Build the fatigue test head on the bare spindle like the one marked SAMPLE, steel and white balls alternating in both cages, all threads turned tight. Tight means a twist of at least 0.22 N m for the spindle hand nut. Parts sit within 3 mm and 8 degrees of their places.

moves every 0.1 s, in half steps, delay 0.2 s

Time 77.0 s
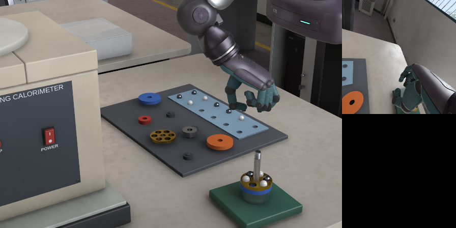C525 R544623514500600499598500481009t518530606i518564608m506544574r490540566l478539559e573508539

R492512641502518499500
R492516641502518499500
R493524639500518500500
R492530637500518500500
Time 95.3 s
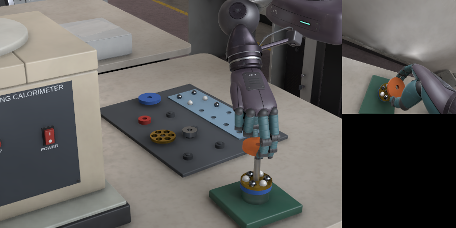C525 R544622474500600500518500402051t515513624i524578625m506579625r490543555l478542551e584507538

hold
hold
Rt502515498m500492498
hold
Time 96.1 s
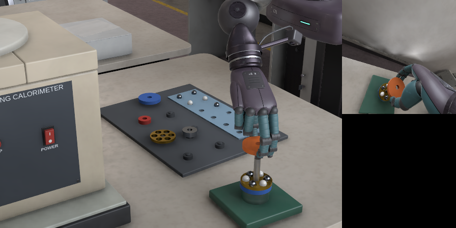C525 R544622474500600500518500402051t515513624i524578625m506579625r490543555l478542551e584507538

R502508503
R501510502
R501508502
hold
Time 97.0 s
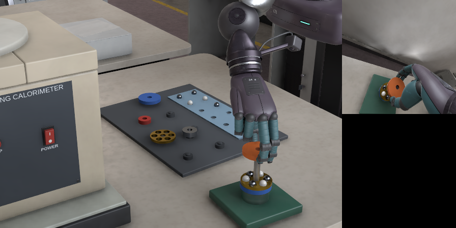C525 R544624474500600500518500402051t515513624i524578625m506579625r490543555l478542551e583508537

R499548503
R499552503
R501546504
R501536502t501512499i500494499m499494499
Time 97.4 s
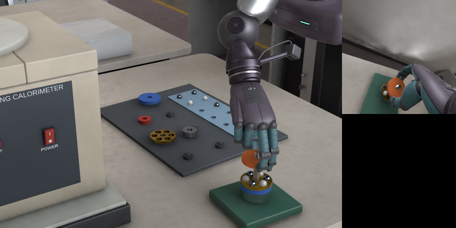C525 R544631474500600500518500402051t515513624i524578625m506579625r490543555l478542551e581512535

R501522502t500504500i500498500m500498500
R501512502t500499500i500501500m500501500
Rt500497500i500503500m500503500
Rt500495500i500505500m500505500
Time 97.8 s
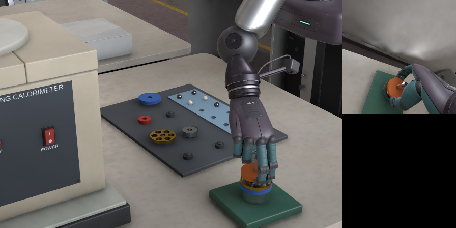C525 R544636474500600500518500402053t515511624i524579625m506579626r490543555l478542551e580516533

Rt500494500i500508500m500508500r500498504l501498503
Rt500497500i500506500m500506500r500499503l501497504
Rm500503500r500498507l500499504
Rr500499504l500499502
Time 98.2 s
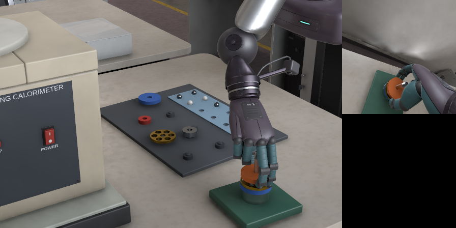C525 R544636474500600500518500402066t515506624i524587625m506587625r490541559l479540554e580516533

R501484504l500500502
R501456504r500500502
R498424508r500500502l500500502
R490400518500502500500
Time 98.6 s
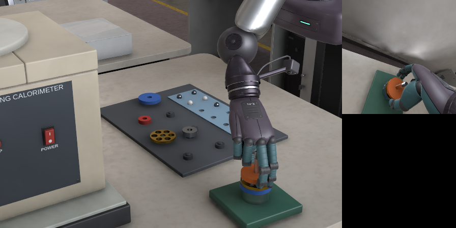C525 R544634474500600500518500402066t515506624i524587625m506587625r490540563l478540556e580514534

R474408541500504500500r500500502l500500502e516440539
R450436573500506500500r500500502
R432472600500506500500
R422494614500508500500l501500501
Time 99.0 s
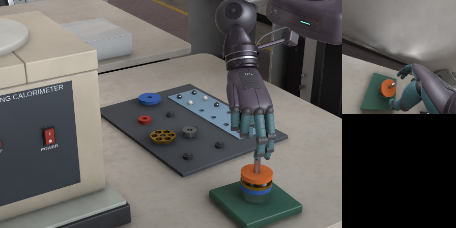C525 R540620479500600500516500401066t515506624i524587625m506587625r490540565l478540558e582505540

R419504618500508500500
R420506619500508500500
R420508619502508499500l500499501
R420512619502508499500
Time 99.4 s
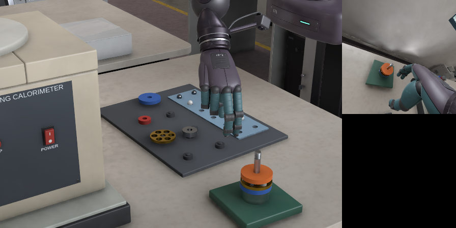C525 R527620498500600499512499401066t515506624i524587625m506587625r490540566l479540559e574502545

R419516618500508500500e438514515
R419522618500508500500
R423532615500508500500
R425546612500508500500
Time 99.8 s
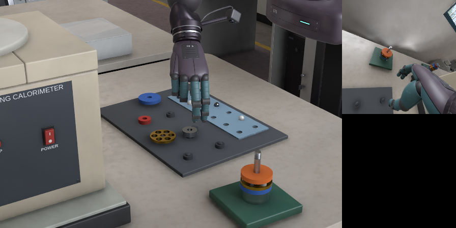C525 R513622517500600500507500400066t515506624i524587625m506587625r490540566l479539560e564503548

R433562599500508500500
R446576581500508500500
R462580559
R478576536501504502500
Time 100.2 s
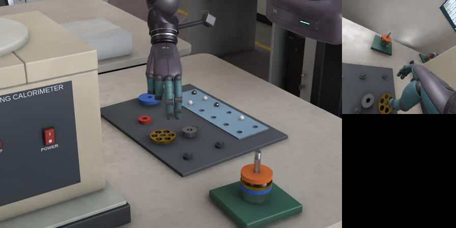C525 R502632534500600500502500400066t515506624i524587625m506587625r490540566l479539560e550511550

R489556519
hold
R501512504
hold
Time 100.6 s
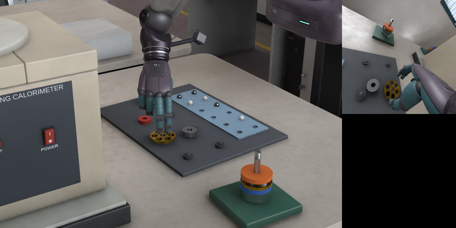C525 R499642538500600500501500400066t515506624i524587625m506587625r490540566l479539560e543519550

R501500502
hold
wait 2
R499510503
R498522501
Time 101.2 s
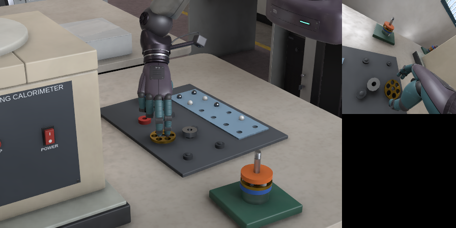C525 R499643538500600500501500400066t515506624i524587625m506587625r490540566l479539560e543519550

R498532501
R500532500t500506500i500495500m500495500
R501524502
R501518502i500495500m500495500
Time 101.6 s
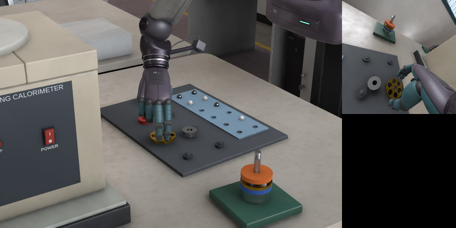C525 R498647538500600500501500400064t515507624i524586625m506586626r490540566l479539560e541523549

R499510503t500504500i500495500m500495500
Rt500499500i500495500m500499500
Rt500502500i499499500m500499500
R501502502t500509500i499498500m500497499r500500499l500500498
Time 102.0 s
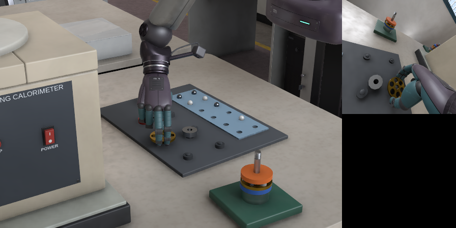C525 R498649538500600500501500400056t515510624i524581625m506582626r490540566l479539560e540525549

Rt501516499i499496500m500494499r500500497l501500497
Rt501516499i500494500
Rt501516498i500492499m500492498r500500497l501501497
Rr500500497
R501498502l500500498
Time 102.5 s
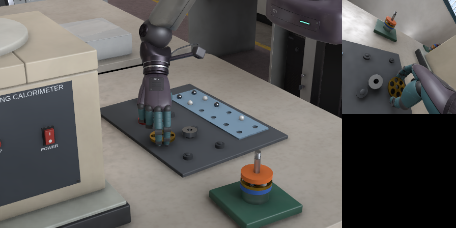C525 R498650538500600500501500400054t515512625i524581626m506581625r491540563l479539557e540525549

R502492503m500493499r500500497l500500498
R502484503e508494497
R501472502r499500497l500501498
R501462502
R501458502
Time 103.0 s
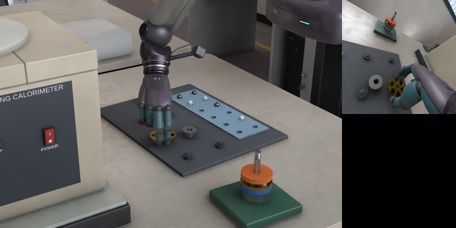C525 R498649538500600500501500400054t515512624i524580625m506581625r491540559l479540554e541524549

R499468503r500501498l500501498
R499480503
hold
Rr500502499
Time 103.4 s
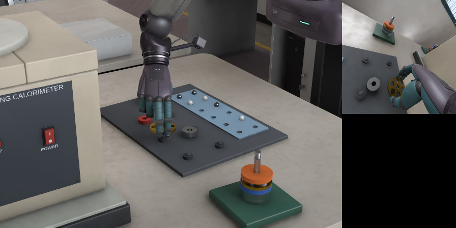C525 R498643538500600500501500400054t515512624i524580625m506581625r490541557l478541552e543520549

R501498502
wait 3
R501500502
hold
hold
R501498502
hold
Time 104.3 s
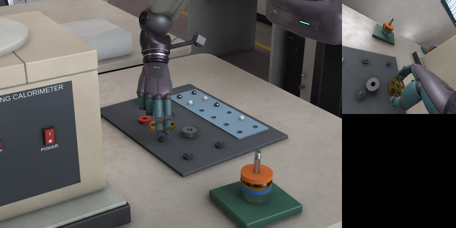C525 R498642538500600500501500400054t515512624i524580625m506581625r490542556l478541551e543520549

hold
R503470498
R508442490500498500500
R523414470500496500500
R539406450499494498500
R557414427499494498500
